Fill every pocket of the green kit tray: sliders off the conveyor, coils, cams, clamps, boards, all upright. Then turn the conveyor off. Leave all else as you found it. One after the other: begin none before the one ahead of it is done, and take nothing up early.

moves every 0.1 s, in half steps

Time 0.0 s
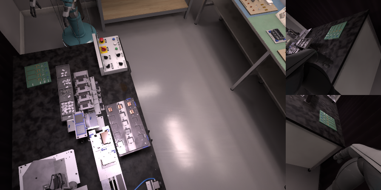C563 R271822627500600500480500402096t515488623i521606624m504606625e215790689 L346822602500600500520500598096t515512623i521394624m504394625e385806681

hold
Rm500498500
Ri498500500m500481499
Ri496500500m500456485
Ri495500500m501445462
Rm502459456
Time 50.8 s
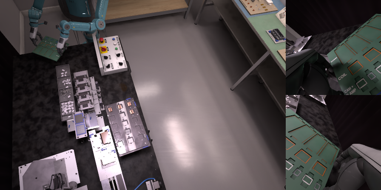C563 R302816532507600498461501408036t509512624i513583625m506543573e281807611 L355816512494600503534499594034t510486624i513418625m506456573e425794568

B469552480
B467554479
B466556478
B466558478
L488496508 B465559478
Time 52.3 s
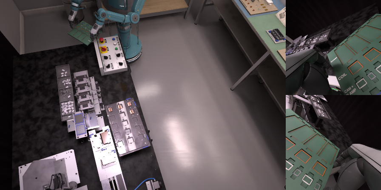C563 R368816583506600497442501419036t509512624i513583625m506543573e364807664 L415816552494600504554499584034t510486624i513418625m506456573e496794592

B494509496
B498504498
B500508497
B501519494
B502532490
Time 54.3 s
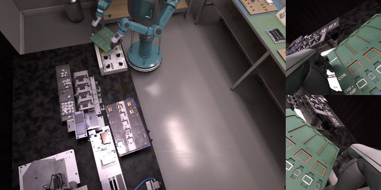C563 R418816569506600496429501430036t509512624i513583625m506543573e429807649 L459816530495600505567499574034t510486624i513418625m506456573e546794556

B510519493
B514525491
B517531488
B520536486
B523540484
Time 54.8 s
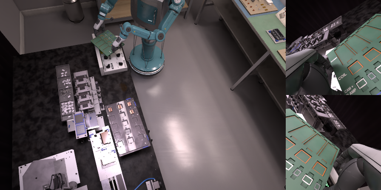C563 R423816561505600496426501432036t509512624i513583625m506543573e438807639 L463816521496600505570499572034t510486624i513418625m506456573e551794541

B525544483
B527548481
B530552480
B532555479
B533557478
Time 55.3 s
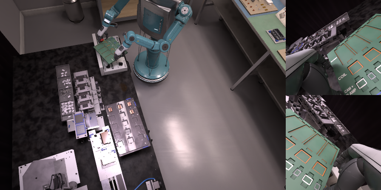C563 R434816540505600495421501438036t509512624i513583625m506543573e453807619 L470816497496600506575499566034t510486624i513418625m506456573e559794513

B534559477
B534560476
B535560476
B535560476
B535560477
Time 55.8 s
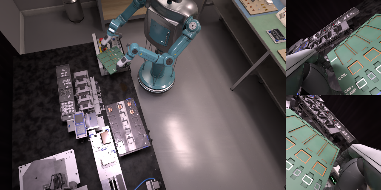C563 R443816519504600495416501445036t509512624i513583625m506543573e470807593 L476816473496600506580499560034t510486624i513418625m506456573e566794477

B534559477
B533557478
B531555478
B530552479
B528549481
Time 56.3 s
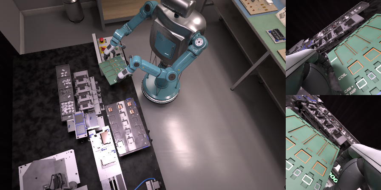C563 R451816493504600495411501453036t509512624i513583625m506543573e484807568 L479816444497600506586499552034t510486624i513418625m506456573e569794444

B525545483
B522540484
B520535486
B517530488
B514525491
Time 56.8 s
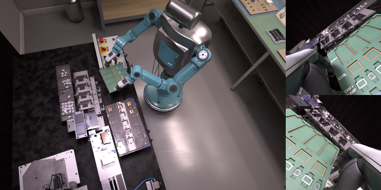C563 R455816477504600494409501459036t509512624i513583625m506543573e492807549 L480816426497600507589499546034t510486624i513418625m506456573e570794421

B511519493
B508513495
B504507497
hold
hold
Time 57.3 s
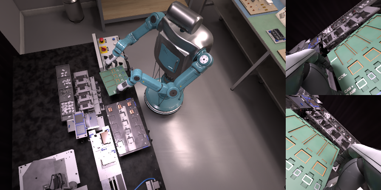C563 R456816472504600494408501460036t509512624i513583625m506543573e494807544 L480816421498600507589499545034t510486624i513418625m506456573e570794414

hold
hold
hold
hold
hold
R507500493 L498500518
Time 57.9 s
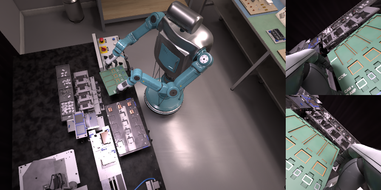C563 R456816472504600494408501460036t509512624i513583625m506543573e494807544 L480816421498600507589499545034t510486624i513418625m506456573e570794414

R509504497 L499504523
R511512500 L501512524
R511520500 L501518524
R509530497 L499528523
R507536496 L498534521
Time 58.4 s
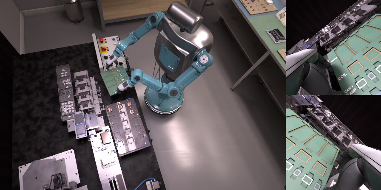C563 R457821475504600494408501460036t509512624i513583625m506543573e497809548 L481821424498600507589499545034t510486624i513418625m506456573e572797416

R509544495 L497542520
R509550495 L498550518
R509560492 L497558517
R507564490 L495562515
R507564490 L495562515
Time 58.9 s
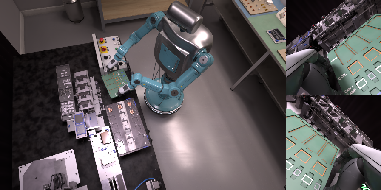C563 R457836475504600494408501460036t509512624i513583625m506543573e503812552 L481836424498600507589499545034t510486624i513418625m506456573e575802418

R506560489 L495560515
R506556489 L495554515
R506550489 L495548515
R506542489 L495540515
R507534488 L494534517
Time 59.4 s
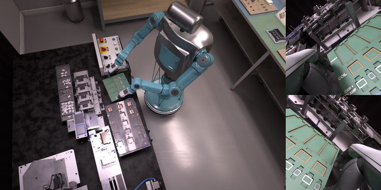C563 R457850475504600495408501460036t509512624i513583625m506543573e508815554 L481850424498600506589499545034t510486624i513418625m506456573e577805422

R507528488 L494526517
R507522488 L494518517
R507514488 L494514517
R507510488 L494508517
R507506488 L494504517
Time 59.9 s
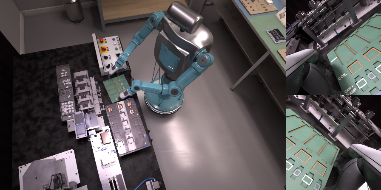C563 R457857476504600495408501460036t509512624i513583625m506543573e510816554 L481857424498600506589499545034t510486624i513418625m506456573e577806423

R507504488 L492502515
R507502488 L494500517
R506500486 L494498517
hold
hold
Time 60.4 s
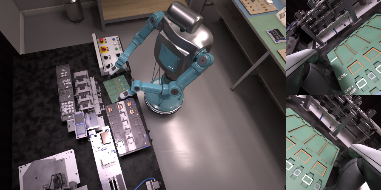C563 R457859475504600495408501460036t509512624i513583625m506543573e510816554 L481859424498600506589499545034t510486624i513418625m506456573e577806423

R503496492 L494496514499504499500
R502498496 L495496510493504496500e487490498
R500496500 L498496507489502494500e488488493
R500494503 L501494501489502497500
R499486501 L500486500493502498500
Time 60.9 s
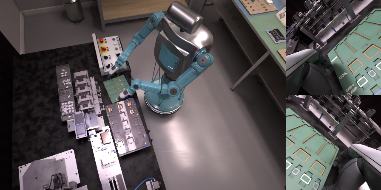C563 R457858477504600494409501460037t512511624i515583625m506543573e510816555 L482858424501600498590500544036t513487624i514417625m506456573e575805422

R500478497 L499472501t503503500
R500472494 L498458504
R502474496500498500500t501504500i500493500 L499446501t500502500i500499500m500500501e493486484
R502474490500494500500t501516499i501482499m500500498 L499424501t500501500e489478480
R505474482501486501500t500502500i500498500m500500501 L500404503e486476480
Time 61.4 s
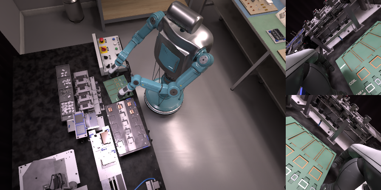C563 R457852475504600493409501458029t515516624i515576625m506543573e508814555 L481846425501600498590500543039t515490624i515416625m506456574e574802419

R508476473501476501500t500503500i500499500 L501392501
R508480465501468501500t500505500i500497500 L503388497
R510484458501464501500t500510500i500489500 L512388492501494499500
R511488454503466500500t500511500i500489500 L519390485501488499500
R513490452501468501500t500506499i500494499 L532398473503484500500e491462462
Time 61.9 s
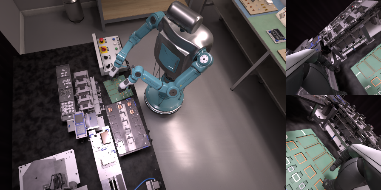C563 R460847464504600497426501432012t515528624i515565625m506543574e502812551 L485813423501600499588500548039t515490624i515416625m506456574e570795414

R513494449501470501500t502520494i503481494m500500497 L547408459504480502500e506452437
R514498448501472501500t500501500i500498500m500500501 L561432445501478501500e527452420
R514500448501472501500t499498502i499502502m500500501 L567456440501480501500e542464425
R514502451499474501500t499499501i499501501m500500501 L563478447503484500500e546486446
R514500451499476501500t502518494i503483493m500500497 L549492459503488500500
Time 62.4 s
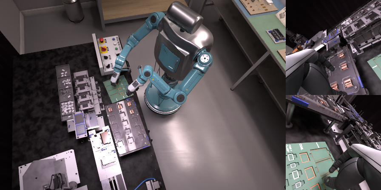C563 R464847452503600498444500417005t515532624i516560625m506543574e497810541 L499800410499600500579501561039t515490624i515416625m506456574e578786397

R513502452500476503500t500499501i499502501m500501500 L528500477
R511504451501476501500m500500501
R511504454500478500500m500500502
R513504458499480501500
R510504466499484501500i500501500
